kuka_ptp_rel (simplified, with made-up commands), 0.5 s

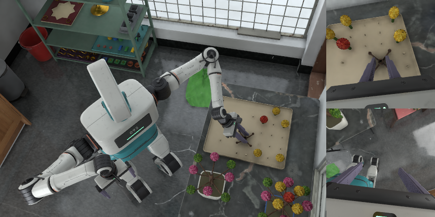R joints 147 50 -106 118 -45 98 -113, 300 -199 329, 0 0 -100, 0 -100 0, 128. L joints 97 89 -120 125 -141 64 -94, 431 469 31, 48 31 -82, 54 -84 0, 35. Torso joints 247. Base. Camera 865 -186 1671, -47 23 -85, 63 76 -14

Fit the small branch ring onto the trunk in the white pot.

L: PTP_REL {A1 -0.05, A2 -0.06, A3 -0.03, A4 -0.01, A5 -0.06, A6 -0.02, A7 0.10}
L: GRIP(0.0)
